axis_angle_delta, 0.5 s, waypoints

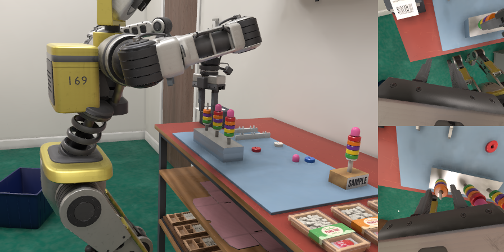R 397 98 132, 0 0 -100, 35 -94 0, 44. L 331 277 205, 16 -9 -98, -49 -87 0, 44. Base. Camera -208 -993 386, 43 87 -25, 90 -43 4

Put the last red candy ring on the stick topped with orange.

right position: 0.2 -0.2 3.2; rotation: -0.01 0.00 1.00 2.4
left position: 0.0 0.0 0.0
base: 0.0 0.0 0.0
